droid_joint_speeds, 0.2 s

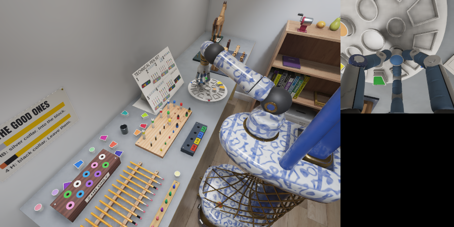R joints 14 73 -56 71 61 66 -68, 492 -385 50, 1 1 -100, 100 -9 1, 22, tips 0 -20 146, 16 9 146, -16 9 146. Torso joints 580. Base. Camera 178 704 822, 33 -63 -70, -88 -47 2

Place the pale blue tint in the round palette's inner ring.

[0.04, 0.05, 0.02, -0.07, 0.01, -0.01, 0.01, 0.95, 0.000, 0.000, 0.000, 0.000, 0.000, 0.000, 0.000, 0.000, 0.000, 0.000, 0.000, 0.000, 0.00]
